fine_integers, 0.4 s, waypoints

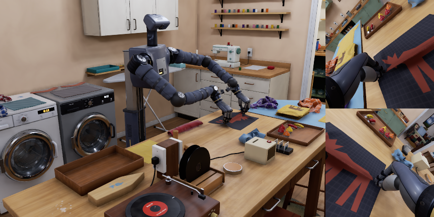R 557 82 33, -1 0 -100, 98 -20 -1, 0, tips 15 42 125, 22 49 125, 5 51 126, -13 47 122, -28 49 109. L 607 322 33, -1 0 -100, -98 20 1, 0, tips 12 -46 124, 22 -52 126, 1 -52 126, -12 -47 122, -28 -49 109. Base. Camera 1101 -1812 734, -45 84 -30, 88 47 -2
55659,8212,3350,-24325,-19825,78,0,1456,4186,12492,2170,4879,12518,537,5051,12565,-1293,4684,12175,-2785,4887,10920,60733,32156,3305,19789,-24334,-36,0,1243,-4604,12354,2240,-5191,12619,111,-5151,12607,-1238,-4659,12188,-2763,-4873,10948,0,0,0

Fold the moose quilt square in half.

55754,8109,8363,-24460,-19924,-107,0,1992,7834,10546,1843,2910,11555,507,3988,12026,-1293,4676,12175,-2770,4964,10919,60746,32172,8362,19852,-24436,210,0,1958,-7863,10539,1840,-2913,11517,491,-4126,12038,-1237,-4734,12187,-2755,-4869,10948,-4,0,6
